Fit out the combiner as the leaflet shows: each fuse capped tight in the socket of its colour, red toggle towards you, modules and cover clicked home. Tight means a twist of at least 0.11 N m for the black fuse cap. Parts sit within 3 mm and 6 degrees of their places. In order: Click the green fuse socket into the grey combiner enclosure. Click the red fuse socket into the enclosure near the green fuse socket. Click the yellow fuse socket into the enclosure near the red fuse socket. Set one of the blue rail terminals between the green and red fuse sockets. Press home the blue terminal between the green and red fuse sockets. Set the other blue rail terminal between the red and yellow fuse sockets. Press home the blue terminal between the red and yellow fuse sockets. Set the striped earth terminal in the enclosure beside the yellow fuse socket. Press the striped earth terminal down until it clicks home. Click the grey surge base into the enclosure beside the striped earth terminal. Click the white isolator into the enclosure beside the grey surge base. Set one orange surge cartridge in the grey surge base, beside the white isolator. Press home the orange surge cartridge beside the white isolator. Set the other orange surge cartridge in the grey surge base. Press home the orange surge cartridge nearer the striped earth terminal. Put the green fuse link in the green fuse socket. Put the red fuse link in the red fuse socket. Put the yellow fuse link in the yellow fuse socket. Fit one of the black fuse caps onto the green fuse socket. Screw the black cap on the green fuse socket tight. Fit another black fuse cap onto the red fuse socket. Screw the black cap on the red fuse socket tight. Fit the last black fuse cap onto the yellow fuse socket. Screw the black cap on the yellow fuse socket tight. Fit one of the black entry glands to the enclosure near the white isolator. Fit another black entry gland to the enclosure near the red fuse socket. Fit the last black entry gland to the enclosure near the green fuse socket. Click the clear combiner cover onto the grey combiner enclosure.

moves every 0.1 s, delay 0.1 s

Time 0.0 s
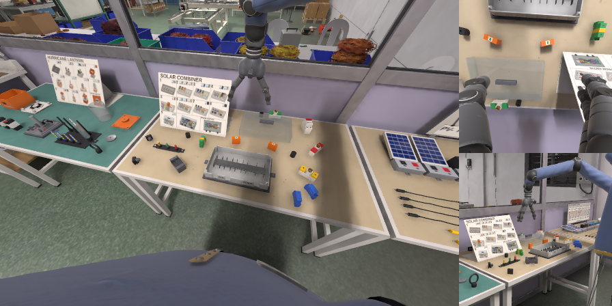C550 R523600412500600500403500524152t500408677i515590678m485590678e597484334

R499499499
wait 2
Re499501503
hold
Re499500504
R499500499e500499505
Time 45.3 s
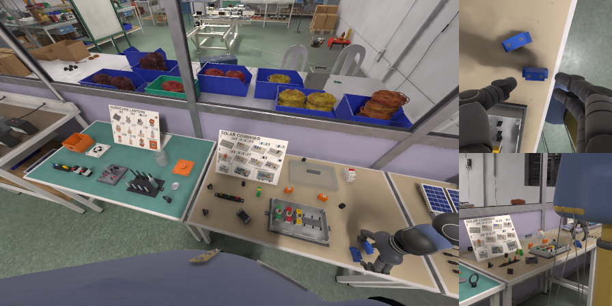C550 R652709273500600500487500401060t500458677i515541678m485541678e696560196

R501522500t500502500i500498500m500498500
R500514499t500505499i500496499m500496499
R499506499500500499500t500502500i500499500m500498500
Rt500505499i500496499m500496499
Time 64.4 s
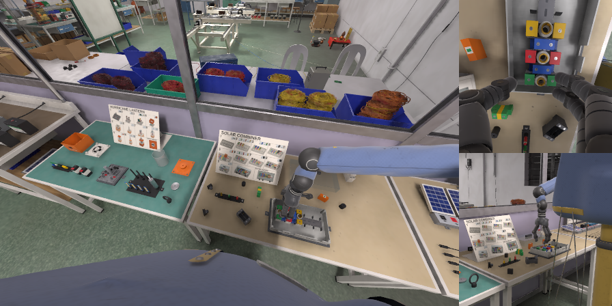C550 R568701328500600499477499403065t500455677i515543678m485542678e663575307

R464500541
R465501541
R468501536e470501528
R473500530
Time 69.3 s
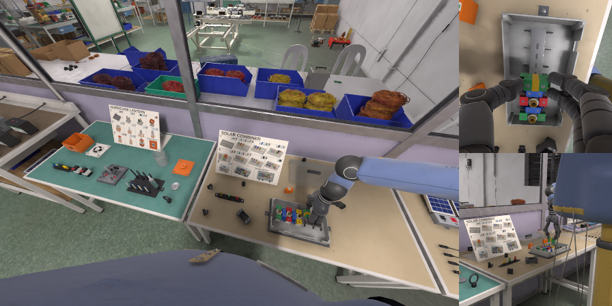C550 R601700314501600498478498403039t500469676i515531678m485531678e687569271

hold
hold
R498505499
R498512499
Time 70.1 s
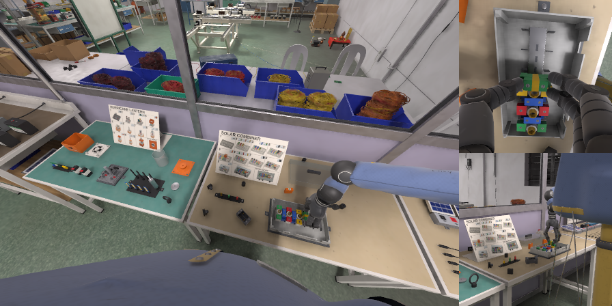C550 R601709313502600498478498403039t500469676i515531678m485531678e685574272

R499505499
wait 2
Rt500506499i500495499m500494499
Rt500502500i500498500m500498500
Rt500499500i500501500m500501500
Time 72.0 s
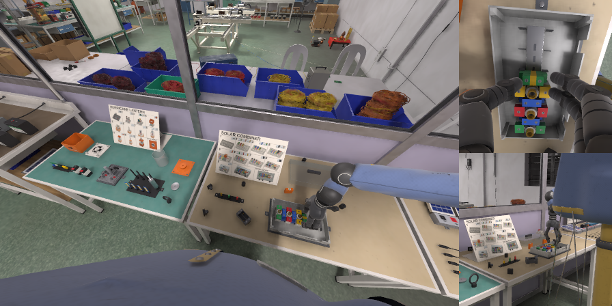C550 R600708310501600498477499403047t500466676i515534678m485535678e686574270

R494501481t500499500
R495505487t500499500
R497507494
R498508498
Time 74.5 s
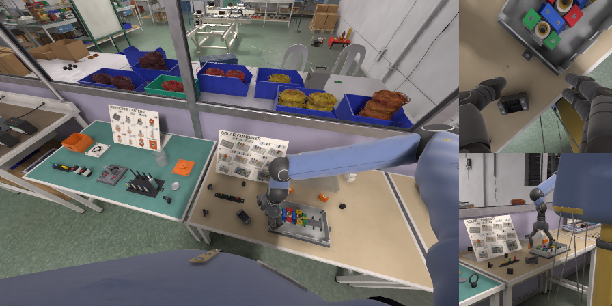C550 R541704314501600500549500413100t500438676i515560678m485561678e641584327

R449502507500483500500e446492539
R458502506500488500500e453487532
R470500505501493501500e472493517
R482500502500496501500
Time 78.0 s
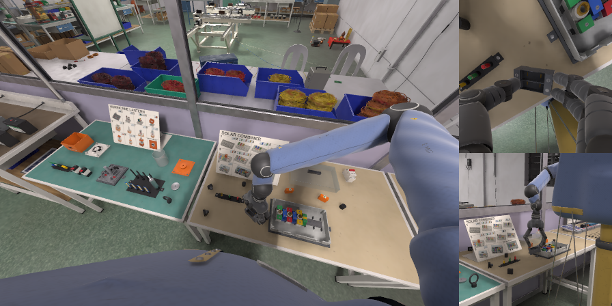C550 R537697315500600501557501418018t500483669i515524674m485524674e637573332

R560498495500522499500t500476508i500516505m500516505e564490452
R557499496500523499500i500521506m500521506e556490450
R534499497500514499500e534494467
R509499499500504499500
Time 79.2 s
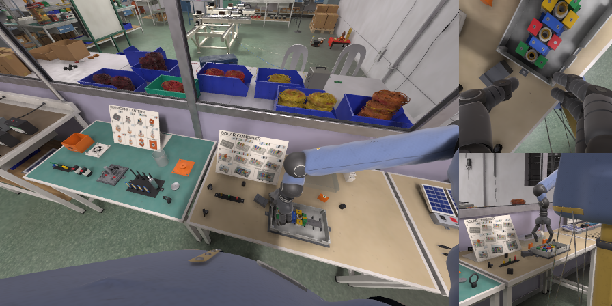C550 R558697316503600501526500404059t500459677i515540678m485540678e654570319

R489507518502518488500e454511537
R488508519502521485500e444509543
R488507518501522484500e439505542
R489507518499523484500e437497539
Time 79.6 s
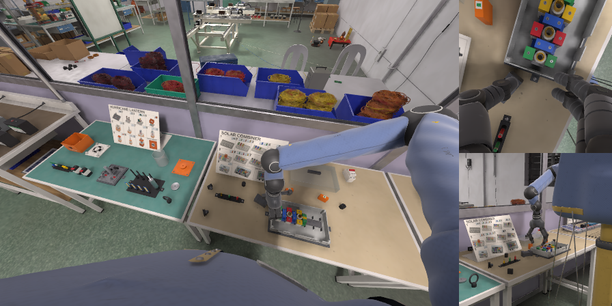C550 R555701324523597499496500400061t500458677i515541678m485541678e632574335

R489507519498524484500e435487537
R489507520497524484500e434484533
R489508521495524484500e433481529
R488509523493524485500e431479525
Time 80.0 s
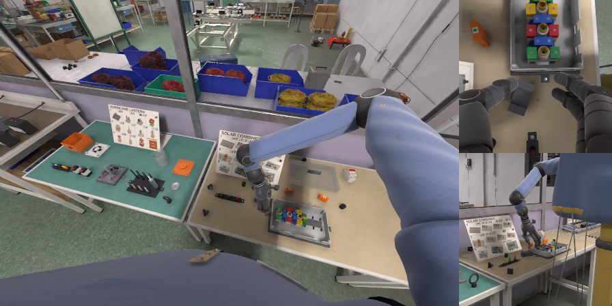C550 R551705332542589481460500408061t500458677i515541678m485541678e603567350

R489507521494519489500e444485517
R492505515497511494500e468492508
R497502507499505497500e486499503
R499500501e495502501
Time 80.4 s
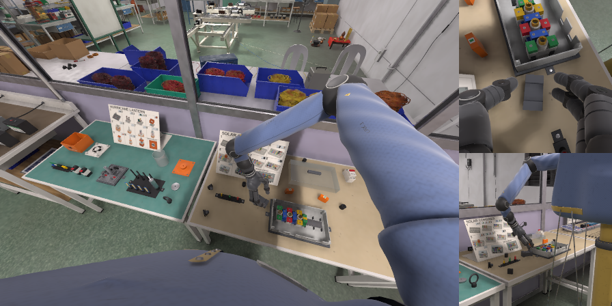C550 R549708338547582467442500418061t500458677i515541678m485541678e586563354

Re499500500
hold
hold
R499504500500500500500e495499501
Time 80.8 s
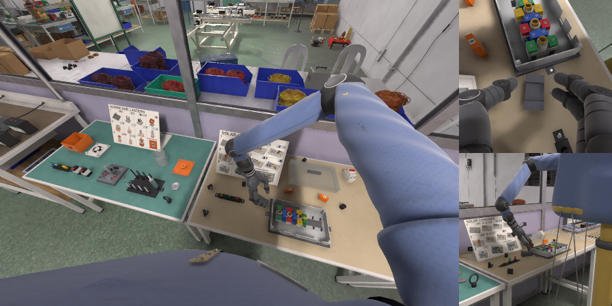C550 R548708339547582467442500418061t500458677i515541678m485541678e585563355

R500511500t500502500i500498500m500498500e486497503
R500517500t500504499i500497499m500497499e487502502
R500520499t500501500i500499500m500499500e493510500
R499520499t500505499i500496499m500496499
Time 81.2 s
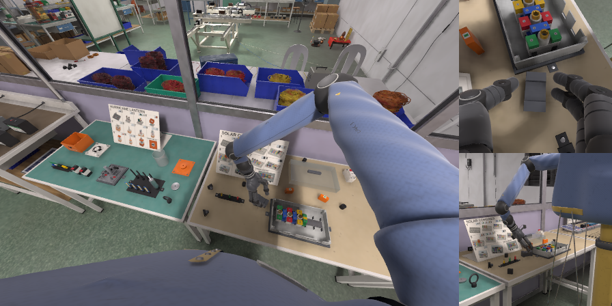C550 R549715339547582467442500419056t500460676i515539678m485539678e581564355

R499517499t500501500i500499500m500500501
R499510500t500505500i500497500m500497500
Rt500499500i500500501m500499500
Rm500499500
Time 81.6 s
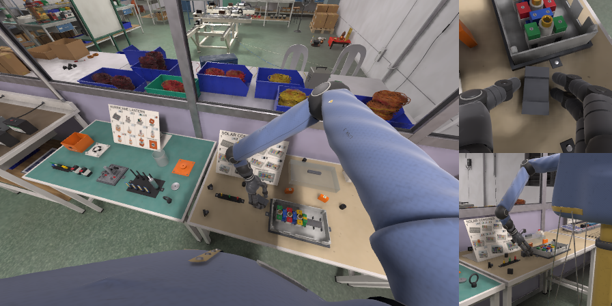C550 R549720339547582467442500418052t500463676i515537678m485537678e579568355

R499499499t500505500i500495500m500495500
Rt500511500i500487499m500488500
Rt500511500m500488500
Rt500503499i500496499m500497499
Rt500511496i500492497m500492497
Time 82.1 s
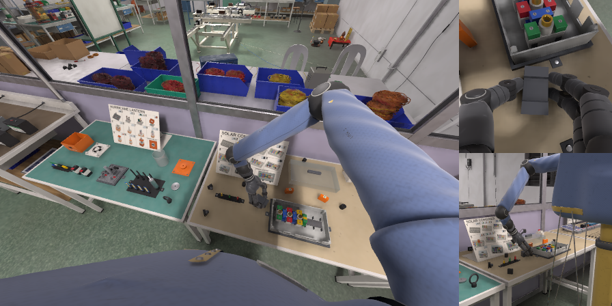C550 R549720339547582467442500418038t500469677i515530678m485530679e579568355

Rt500522492i500485495m500485495
Rt500525490i500481494m500481494
Rt500526490i500480494m500480494
Ri500479494
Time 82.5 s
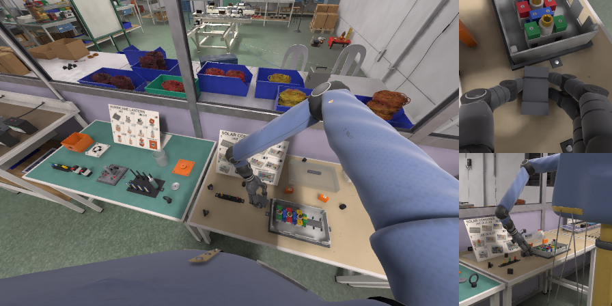C550 R549720339547582467442500418036t500471675i515529677m485529677e579569355

Rt500525491m500479494
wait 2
R499492499
R499486499501500501500
R497481496505502507500
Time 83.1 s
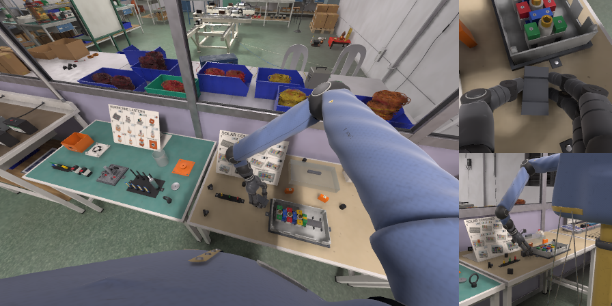C550 R549718338547582467442500418036t500471676i515529678m485529678e581566355

R495478493509504513500
R493483489512505516500
R490490487514505518500e563488481
R488495485515505519500e563496477
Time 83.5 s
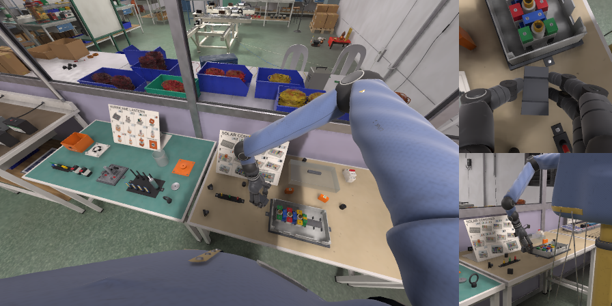C550 R546712336528593478438500422036t500471676i515529678m485529678e604558350

R487497485516506519500e565502473
R486497484516506519500e565509469
R486497484516506519500e563517464
R487499483517505519500e564525458
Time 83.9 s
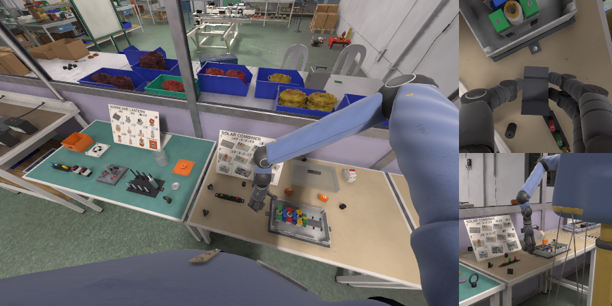C550 R540711330500600500432500427036t500471676i515529678m485529678e629561338

R487499484518505518500
R487499484517505517500
R488500485516505516500
R489499487515505514500
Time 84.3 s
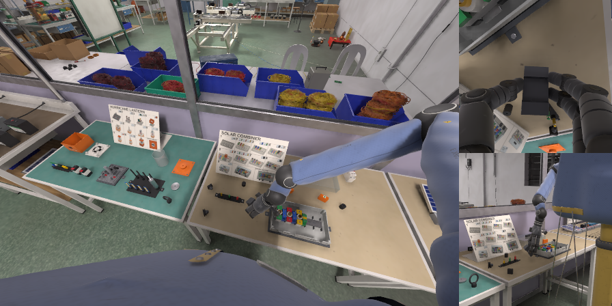C550 R533711324476594525426499432036t500471676i515529678m485529678e653577318

R491499488513504512500
R491500490513503511500e538546434
R492501490513503511500e531547434
R493502490513503510500e523549436
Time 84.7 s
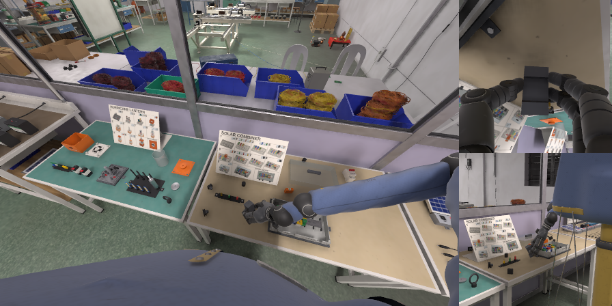C550 R529710320464583543423499437036t500471676i515529678m485529678e668597294

R494503491513503510500e514549441
R494505491513504509500e506547449
R494510491514504509500e497545461
R493515491514504510500e491545466
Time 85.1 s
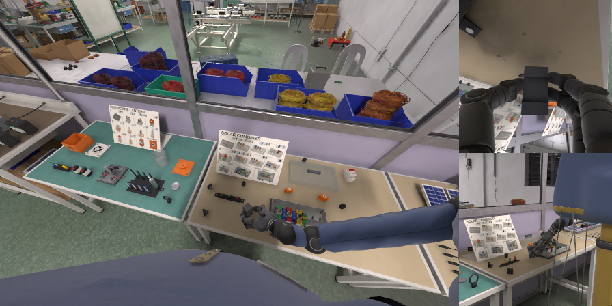C550 R526712317456569557420498440036t500471676i515529678m485529678e669616276

R495517493511503507500e491538470
R498515495507502503500e496524477
R499511497e499511486
Re501503494
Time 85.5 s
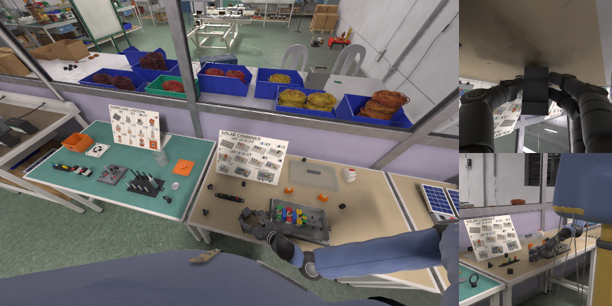C550 R524718315453557567418499443036t500471676i515529678m485529678e667627267

R498500500500500500500
hold
hold
R499500499e503500494
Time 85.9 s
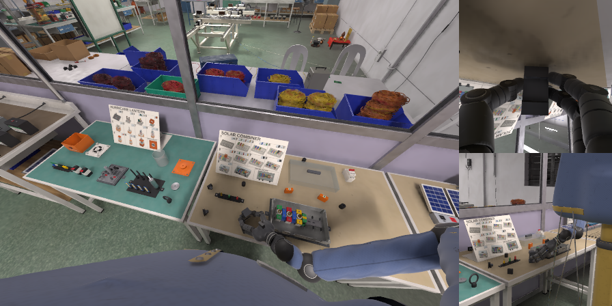C550 R524719316453557567418499443036t500471676i515529678m485529678e667628267

R499501499e504502489
R499502498e504502488
R499499499e501497502
hold
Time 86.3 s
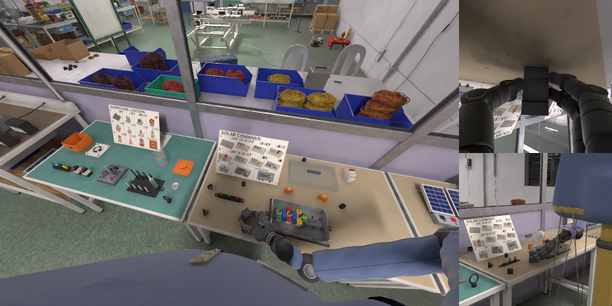C550 R524720316453557567418499443036t500471676i515529678m485529678e667629265

hold
hold
hold
hold
Rt500515495i500487496m500487496
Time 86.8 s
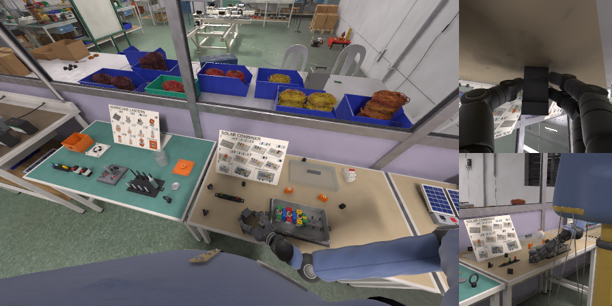C550 R524719316453557567418499443037t500470676i515529678m485530678e667628265

Rt500503500i500498500m500498500
Rt500499500i500501500m500501500
Rt500498500i500502500m500502500
Rt500497500i500503500m500503500
Rt500494500i500506500m500506500
Rt500487500i500512500m500512500
Rt500489500
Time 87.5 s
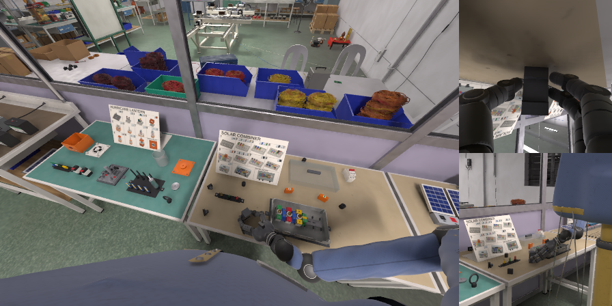C550 R524719316453557567418499443051t500463676i515536678m485536678e667628265

hold
hold
R499499500499500499500
R498498500494500496500e506493497
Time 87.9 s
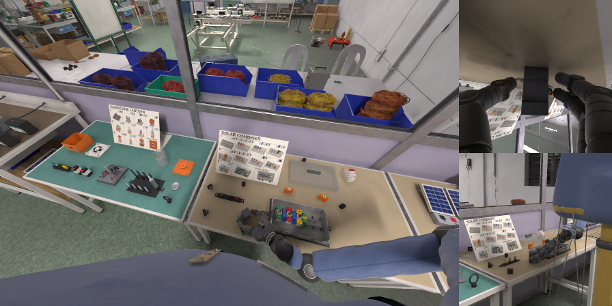C550 R524720316453558567418499443065t500456676i515543678m485543678e667628266

R497496501490500493500e507489501
R497496501488499491500e504482518
R497496502486499491500
R496495502486499491500
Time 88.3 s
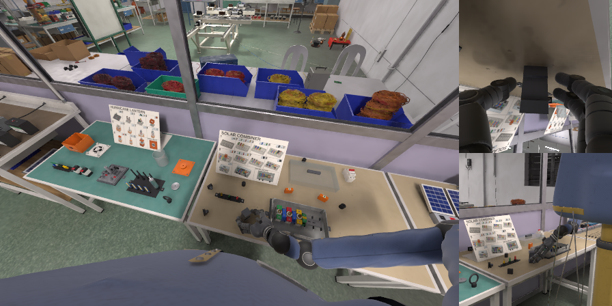C550 R523719316460573555418499443065t500456676i515543678m485543678e667622272

R497495502488499491500
R497496502489500492500e487467553
R497496501489500493500e479462563
R498496502489499492500e471460568
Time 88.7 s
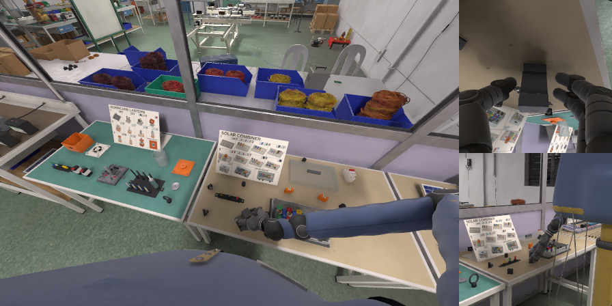C550 R522717317469585543418499443065t500456676i515543678m485543678e661610294

R499497502489499492500e461459570
R499498503488500491500
R499498503488500491500e453468559
R498497503487500490500
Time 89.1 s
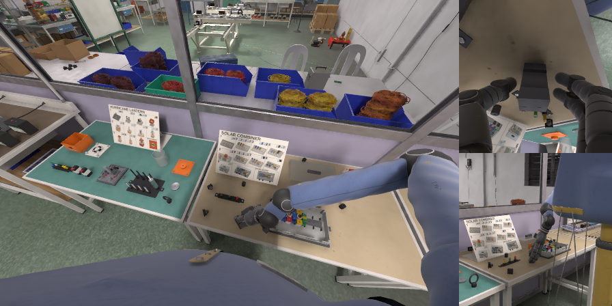C550 R522716317478593530418499442065t500456676i515543678m485543678e645596319

R498497503484500488500
R497497504481500485500
R497498504479499483500
R497498504478499483500e442478536
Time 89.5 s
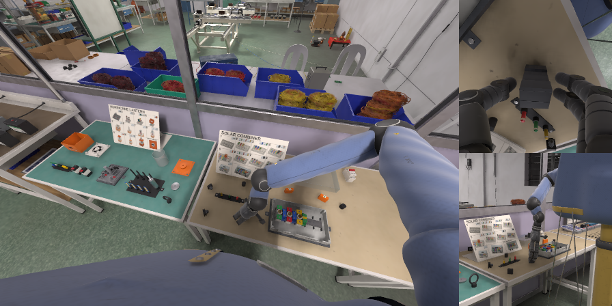C550 R522716318496600505419500442065t500456676i515543678m485543678e622586338

R497498503478500484500e441479531
R496498504479500484500
R496499504479500484500e441491522
R496500503478500484500e432486522
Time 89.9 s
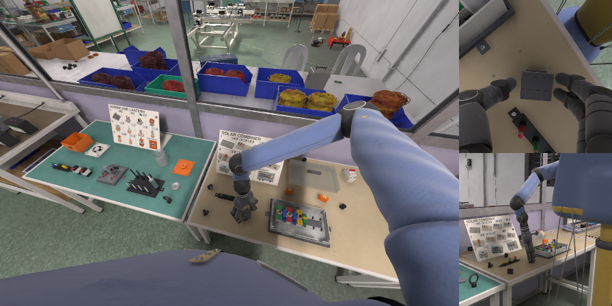C550 R522716319518595474419500441065t500456676i515543678m485543678e598579350

R496500504478499484500e432495517
R496500504479499484500e436509510
R496501503481500486500e441516505
R497502502483500487500e441515502
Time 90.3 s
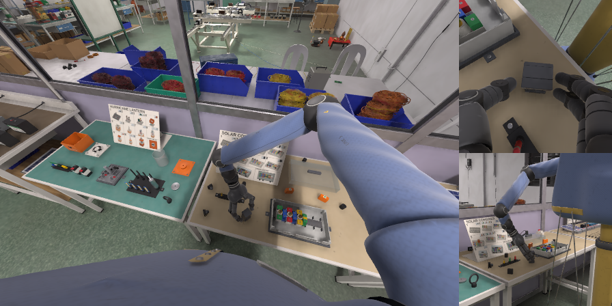C550 R522716320538576448419500441065t500456676i515543678m485543678e572581354

R497502501485500488500e436507501
R497501501488499490500e435500500
R497500502491499493500e447498498
hold
